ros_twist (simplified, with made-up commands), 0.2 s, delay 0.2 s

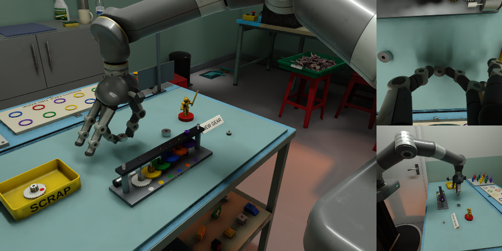R 704 165 66, 0 1 -100, -7 100 1, 24, tips 0 -24 175, 30 111 168, 0 23 178, -30 109 169. Base. Camera 34 471 493, 68 -55 -49, -62 -79 3

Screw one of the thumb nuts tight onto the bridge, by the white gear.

twist: {linear: {x: -0.138, y: 0.066, z: 0.116}, angular: {x: -0.03, y: -0.02, z: 1.64}}
gripper: {position: 0.009}
thumb: {thumb_x: 0.000, thumb_y: 0.000, thumb_z: 0.000}
index: {index_x: 0.000, index_y: -0.018, index_z: 0.009}
middle: {middle_x: 0.000, middle_y: 0.000, middle_z: 0.000}
ring: {ring_x: 0.000, ring_y: -0.012, ring_z: 0.006}
cmd_vel: {linear: {x: 0.000, y: 0.000}, angular: {z: 0.00}}
